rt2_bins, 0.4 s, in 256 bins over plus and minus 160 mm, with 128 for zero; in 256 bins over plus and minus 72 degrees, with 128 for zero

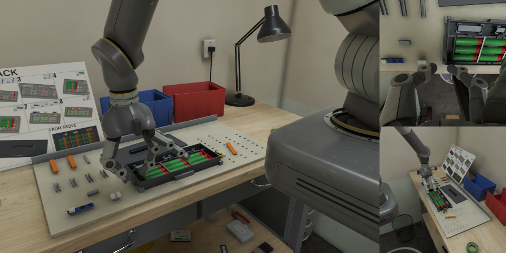R 454 242 73, -1 -5 -100, -13 -99 6, 21, tips 0 -25 175, 30 123 158, 0 19 176, -30 124 157. Base. Camera -79 515 436, 71 -59 -39, -64 -77 1

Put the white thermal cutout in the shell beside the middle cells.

0 130 166 119 127 128 128 208 128 126 129 128 129 127 128 133 130 128 129 128 128 128 128
